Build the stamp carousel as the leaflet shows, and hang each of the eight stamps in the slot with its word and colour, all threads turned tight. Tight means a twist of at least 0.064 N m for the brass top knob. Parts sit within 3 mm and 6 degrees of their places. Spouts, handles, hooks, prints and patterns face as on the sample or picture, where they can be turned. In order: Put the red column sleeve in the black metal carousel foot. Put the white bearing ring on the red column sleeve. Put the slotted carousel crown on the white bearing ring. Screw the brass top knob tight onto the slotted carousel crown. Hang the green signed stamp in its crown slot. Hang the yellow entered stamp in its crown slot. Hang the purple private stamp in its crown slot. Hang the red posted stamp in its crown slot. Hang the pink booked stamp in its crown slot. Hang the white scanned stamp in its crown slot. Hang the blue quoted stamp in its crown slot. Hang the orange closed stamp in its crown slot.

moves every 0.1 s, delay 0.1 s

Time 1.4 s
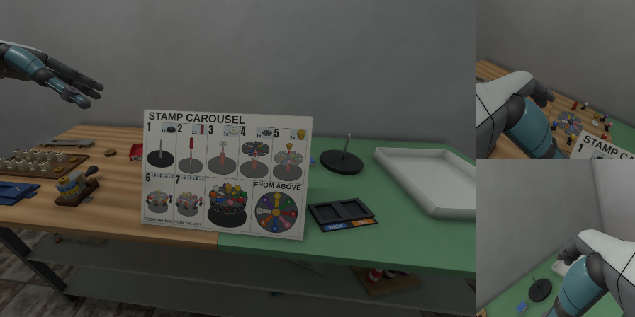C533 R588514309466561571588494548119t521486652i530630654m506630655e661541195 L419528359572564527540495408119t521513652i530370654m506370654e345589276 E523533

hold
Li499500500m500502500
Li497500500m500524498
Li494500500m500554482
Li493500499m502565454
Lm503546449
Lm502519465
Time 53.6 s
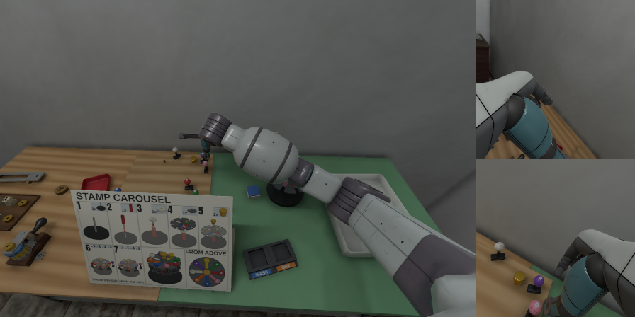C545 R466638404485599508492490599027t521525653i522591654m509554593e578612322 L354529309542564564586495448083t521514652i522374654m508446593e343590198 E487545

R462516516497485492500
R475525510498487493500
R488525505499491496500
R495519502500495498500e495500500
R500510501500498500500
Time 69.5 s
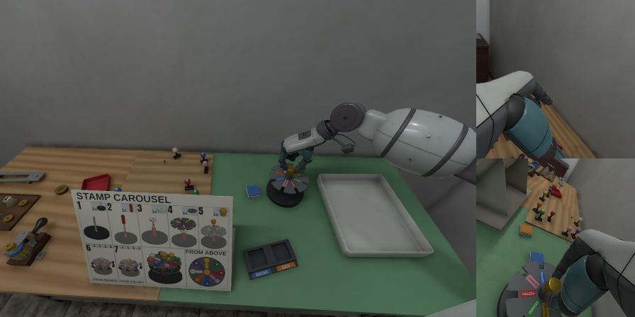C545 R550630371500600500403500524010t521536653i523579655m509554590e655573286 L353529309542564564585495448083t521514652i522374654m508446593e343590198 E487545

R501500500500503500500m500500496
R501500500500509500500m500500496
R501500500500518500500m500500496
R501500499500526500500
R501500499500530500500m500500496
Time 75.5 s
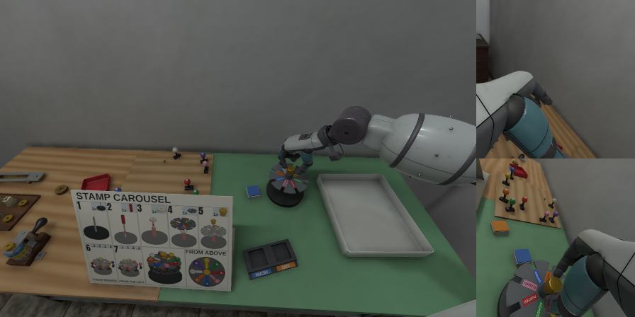C545 R550630370501600501415500553020t521530653i523586655m509554593e658568283 L353529309542564564585495448083t521514652i522374654m508446593e343590198 E487545

R500499501499479501500
R499500500499488501500
hold
R500500500500500500500
hold
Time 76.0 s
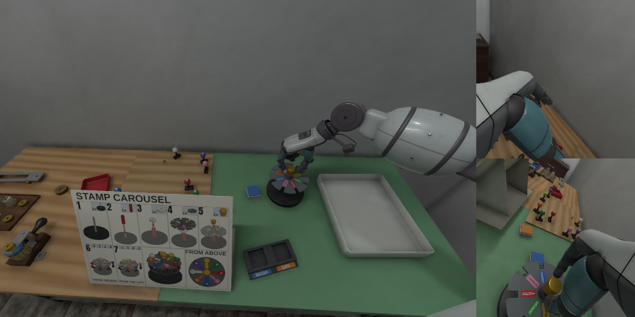C545 R550630370499600500403499523020t521530653i523586655m509554593e655571287 L353529309542564564585495448083t521514652i522374654m508446593e343590198 E487545

R500500500
hold
hold
hold
R500499499
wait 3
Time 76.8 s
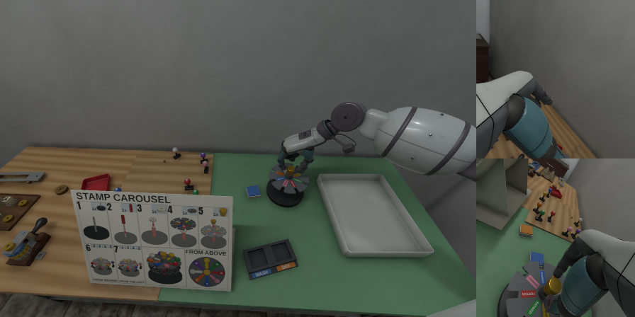C545 R550630370500600500403499524020t521530653i523586655m509554593e655571287 L353529309542564564585495448083t521514652i522374654m508446593e343590198 E487545

Rt500501500i500497500
Rt500504500i500495500
Ri500494500
Rt500504500i500494500
Rt500503501i500499500
Rt500503500
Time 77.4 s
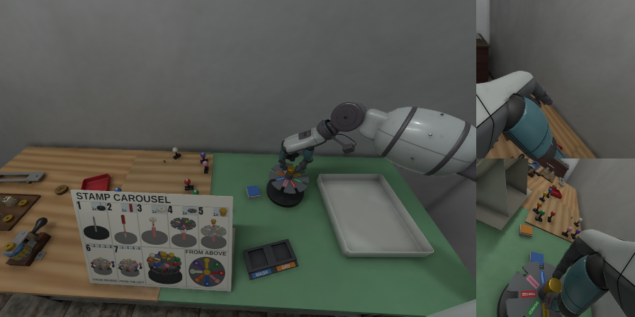C545 R550630370500600500403499524013t521534653i523581655m509554593e655571287 L353529309542564564585495448083t521514652i522374654m508446593e343590198 E487545

Ri501493498
Rt501511497i502484496m500500497
Rt502519494i504476493m500499496
Rt502521493i504475492m500500496
Rt502522493m500500496
Ri504476492m500500496
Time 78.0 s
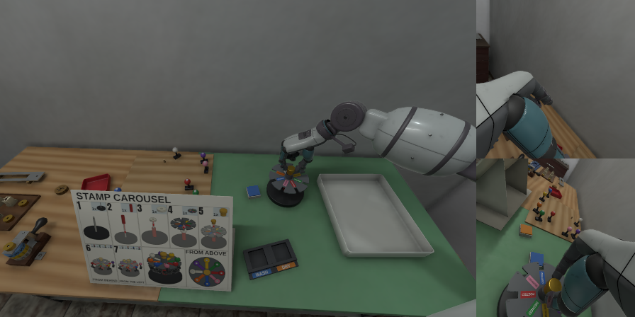C545 R549630370499600500403499524010t521536653i523578655m509554589e655571287 L353529309542564564585495448083t521514652i522374654m508446593e343590198 E487545

R501500500500501499500m500500496
R501500500500507499500m500500496
R501500500500514500500e506491494
R502501499500523500500m500500496
R502501499500529500500
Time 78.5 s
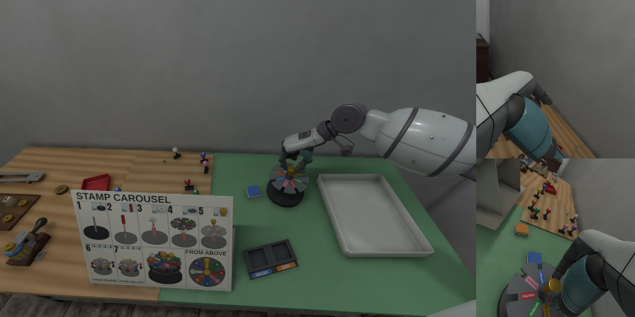C545 R550630370500600500406500534010t521536653i523578655m509554583e656570285 L353529309542564564585495448083t521514652i522374654m508446593e343590198 E487545

R502501499501532500500
R502501500501531500500m500501498
R501501500500525500500
R501500500500518499500
R501500500501510499500
